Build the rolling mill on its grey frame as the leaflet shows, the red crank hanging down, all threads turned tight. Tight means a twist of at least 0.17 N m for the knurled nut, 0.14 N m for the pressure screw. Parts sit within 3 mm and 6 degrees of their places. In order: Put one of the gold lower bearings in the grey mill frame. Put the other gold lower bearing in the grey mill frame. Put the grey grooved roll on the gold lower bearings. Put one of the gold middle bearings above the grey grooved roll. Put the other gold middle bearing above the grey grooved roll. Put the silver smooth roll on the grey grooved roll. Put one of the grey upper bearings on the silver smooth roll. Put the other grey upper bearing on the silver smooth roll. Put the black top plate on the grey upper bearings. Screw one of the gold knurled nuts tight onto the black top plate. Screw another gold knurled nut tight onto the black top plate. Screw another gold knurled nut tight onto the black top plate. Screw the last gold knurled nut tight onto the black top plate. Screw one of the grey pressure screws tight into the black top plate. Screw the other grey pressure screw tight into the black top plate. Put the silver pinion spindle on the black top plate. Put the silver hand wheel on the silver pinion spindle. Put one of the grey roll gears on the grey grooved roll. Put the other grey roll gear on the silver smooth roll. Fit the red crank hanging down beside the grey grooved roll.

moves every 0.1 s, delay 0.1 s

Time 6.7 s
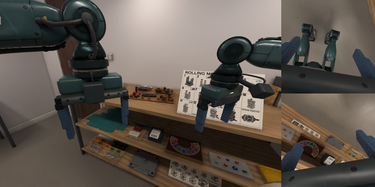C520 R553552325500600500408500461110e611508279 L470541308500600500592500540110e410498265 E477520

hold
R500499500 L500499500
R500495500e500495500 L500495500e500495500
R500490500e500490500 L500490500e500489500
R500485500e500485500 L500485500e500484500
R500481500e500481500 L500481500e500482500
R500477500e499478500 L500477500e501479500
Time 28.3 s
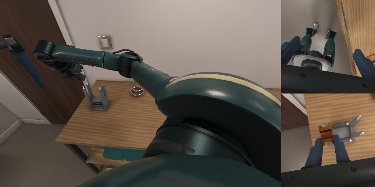C541 R414583378503587550600499494024e486547349 L434534286501600500558500581110e405491219 E446541

B510503500
hold
hold
hold
hold
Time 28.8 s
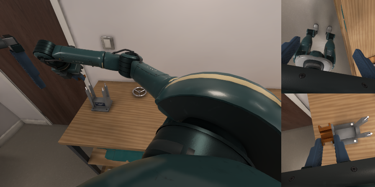C541 R413582378503586550600500494024e486547349 L434533286500600500558500581110e405491219 E446541

hold
hold
hold
R501500501
R502501502
R503503503500501500500
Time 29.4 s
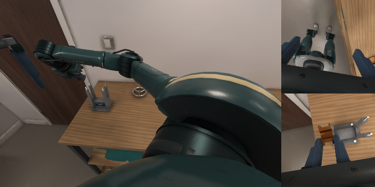C541 R414583379503587550600500494024e486547350 L434534286500600500558500581110e405491219 E446541

R504506503501502500500
R504511503
R503514503
R502518502
R501520501
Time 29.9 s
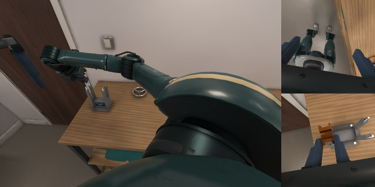C541 R416589380504586551600500492024e488550350 L434534286500600500558500581110e405491219 E446541

R500519500
R500516500
R500511500
R500507499
hold
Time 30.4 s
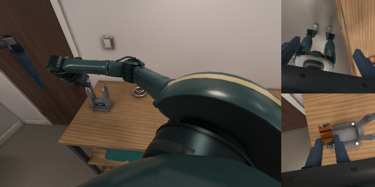C541 R416597380504586551600500493024e488554350 L434534286500600500558500581110e405491219 E446541

R500501500
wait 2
R500499500500501500500
R500500500
R500501499
R500503499
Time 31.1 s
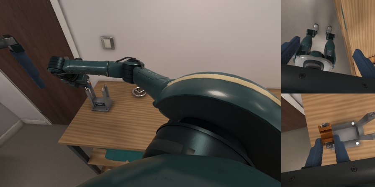C541 R416598380505586550600500492024e488554350 L434534286500600500558500581110e405491219 E446541

R500504500
R500505500
R500505500
R500505500
R500505500
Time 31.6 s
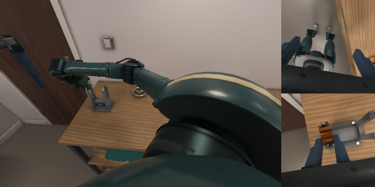C541 R416600380504586551600500492024e488555349 L434534286500600500558500581110e405491219 E446541

hold
hold
hold
R501504500
R501509500
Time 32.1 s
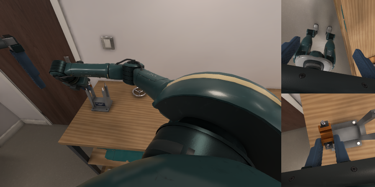C541 R416602380504586551600500492024e488556349 L434534286500600500558500581110e405491219 E446541

R501515500
R501519500499500499500
R501520500
R501521501
R501521501
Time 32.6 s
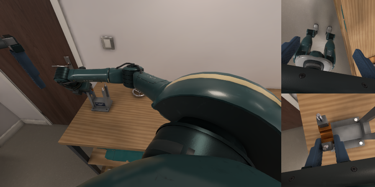C541 R416612380505587550600499492024e488560348 L434534286500600500558500581110e405491219 E446541

R501520500
R501516500
R501511500
R501506500
hold
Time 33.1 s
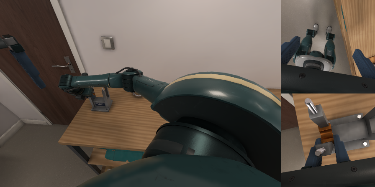C541 R416619380505587550600499492024e488563347 L434534286500600500558500581110e405491219 E446541

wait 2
R501501500
R501503500
R501505500
R501505501
R501505501
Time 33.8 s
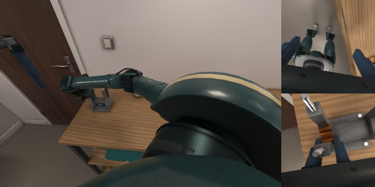C541 R416620380505587550600499492024e487564346 L434534286500600500558500581110e405491219 E446541

R501507501
R500500500
R501500500
hold
hold
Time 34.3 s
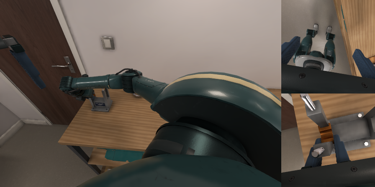C541 R416620380505587550600499492024e488564346 L434534286500600500558500581110e405491219 E446541

hold
hold
R501501501500500500510
hold
R501500500
hold
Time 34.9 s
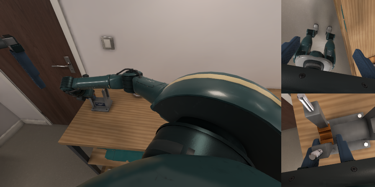C541 R416621380505587550600499492034e488564346 L434534286500600500558500581110e405491219 E446541

R499498500
R499494500
R500488499
R500479500
R500470500
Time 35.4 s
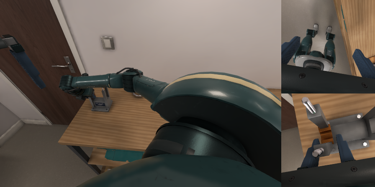C541 R416617380505586550600499492034e488562347 L434534286500600500558500581110e405491219 E446541

R499463499
R500459500
R500461500
R500467500
R499476500
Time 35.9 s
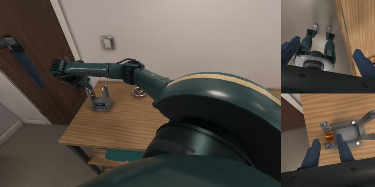C541 R416597380504587550600500492034e488553350 L434534286500600500558500581110e405491219 E446541

R500485500
R500493500
hold
hold
hold
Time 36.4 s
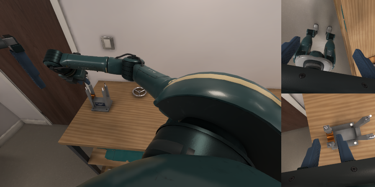C541 R416591380505586550600499492034e488551350 L434534286500600500558500581110e405491219 E446541

R506499498500501500500
R515498497499503500500
R530498496498505501500
R545498495498507501500
R558499493498510501500e549499517
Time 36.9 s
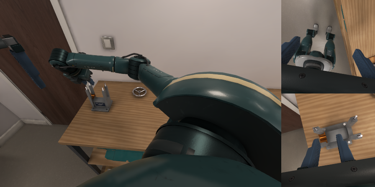C541 R428590378507587548599500485034e499552355 L434534286500600500558500581110e405491219 E446541

R566501492497512502500e558494516
R569503491496512501500
R570506491496512501500
R569509491497513501500
R569511491498513500500
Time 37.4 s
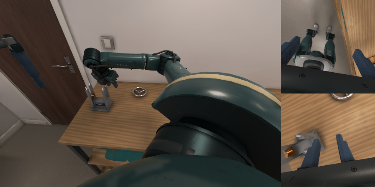C541 R464592374514590541593502464034e531551359 L434533286500600500558500581110e405491219 E446541

R569512491498512500500
R569512491497512500500
R569512491498513500500
R568512492499513500500
R568512492499512499500
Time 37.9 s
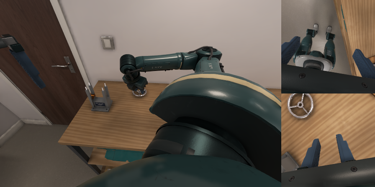C541 R502599369522591534582502443034e565541349 L434533286500600500558500581110e405491219 E446541

R568512491499512499503
R568512491499512499500e543468459
R568512491499513499500
R567512492499512499500
R568512491499512499500
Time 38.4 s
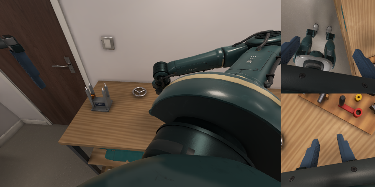C541 R539606364530592527567500426037e586523327 L434534286500600500558500581110e405491219 E446541

R568512491499512499500
R568511491500512499500e514481461
R568511492500512499500e511486465
R568512492500512498500e507489472
R568512491501512498500e505492476
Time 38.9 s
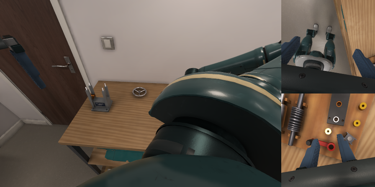C541 R576613359537591519549498413037e594513307 L434534286500600500558500581110e405491219 E446541

R567511491501512498500e504495480
R567510491501512497500e504499485
R567511491501512497500
R567512491502511497500e499499502
R567512492502511497500e498500508
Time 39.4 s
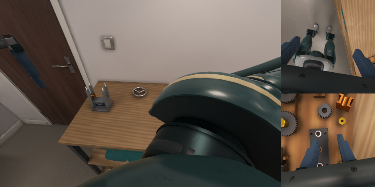C541 R613619354544589512528499404037e595512301 L434534286500600500558500581110e405491219 E446541

R565511492501511497500
R560513493501511498500
R548515494501509498500
R534516496501506498500
R518514498500503499500
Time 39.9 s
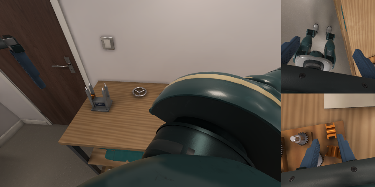C541 R642627350549587505511500401037e597520305 L434534286500600500558500581110e405491219 E446541

R507510500
R502505500500501500500
hold
R499500500
hold
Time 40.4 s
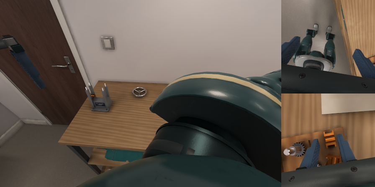C541 R644629350549587504509500400037e597523306 L434534286500600500558500581110e405491219 E446541

hold
R499503500
R499506499
R498509499
R498513498
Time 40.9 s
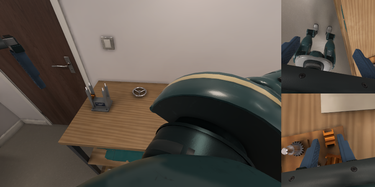C541 R644632350549587504509500400037e597524307 L434534286500600500558500581110e405491219 E446541

R499515499
R499514500
R499510500
R500506500
hold
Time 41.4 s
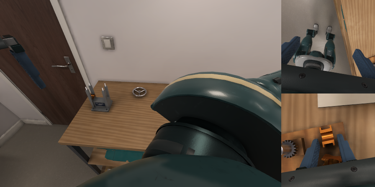C541 R643638350549587504509500400037e597529309 L434534286500600500558500581110e405491219 E446541

R500501500
R499500500500500500472
hold
hold
hold
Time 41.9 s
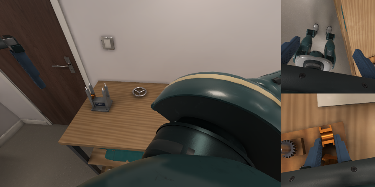C541 R643638350549587504509500400024e597529309 L434534286500600500558500581110e405491219 E446541

hold
hold
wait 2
R501494499
R500487500
R497478500
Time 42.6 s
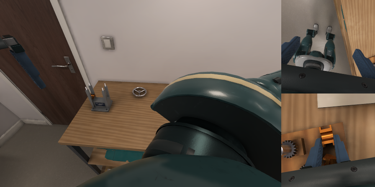C541 R643636350549587504509500400024e597526308 L434534286500600500558500581110e405491219 E446541

R491471501500498500500e499477488
R480469503500496501500e498474486
R468472505499494501500
R454479507499491502500
R443485509499488503500
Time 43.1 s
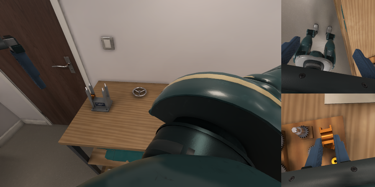C541 R629621352547588508518499402024e595513303 L434534286500600500558500581110e405491219 E446541

R437488509499487503500
R435489509499487502500
R435489510498487503500e496495503
R435489510498488503500
R435489509499488503500
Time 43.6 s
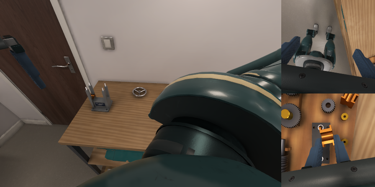C541 R594614357540590516541498409024e592507304 L434534286500600500558500581110e405491219 E446541

R435489509499487503500
R435489510499487502500
R435489510500487501500
R435489509500487501500
R435489509500487501500
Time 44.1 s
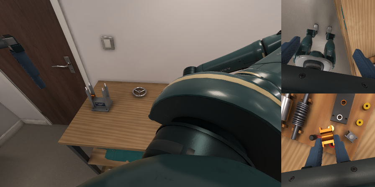C541 R559608362532591524562499422024e589511315 L434534286500600500558500581110e405491219 E446541

R435489509501487501500e491524534
R435489509501487501500e487529537
R435488510501487501500e480531540
R435488510500486501500e475534540
R435488510501486501500
